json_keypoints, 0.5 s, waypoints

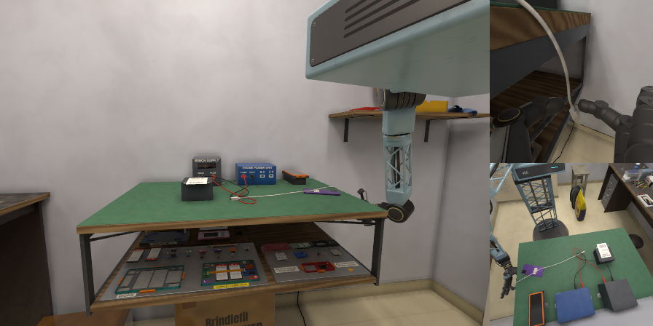R 727 -430 693, 93 16 -33, 14 -99 -8, 22, tips 0 -24 158, 30 122 159, 0 21 160, -30 121 160. Camera -81 423 1076, 92 -38 -12, -38 -92 1
{"arm": {"points": [615.0, -448.5, 733.3, 723.7, -409.0, 695.1, 729.4, -450.0, 691.5], "thumb": [0.0, -23.6, 158.0], "index": [30.3, 121.9, 159.5], "middle": [0.0, 21.2, 159.6], "ring": [-30.3, 121.2, 160.1]}}

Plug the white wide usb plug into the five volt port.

{"arm": {"points": [615.4, -448.6, 732.8, 724.6, -414.1, 693.7, 729.0, -445.1, 691.1], "thumb": [0.0, -18.6, 158.0], "index": [30.3, 124.9, 156.5], "middle": [0.0, 15.8, 160.2], "ring": [-30.3, 124.2, 157.1]}}
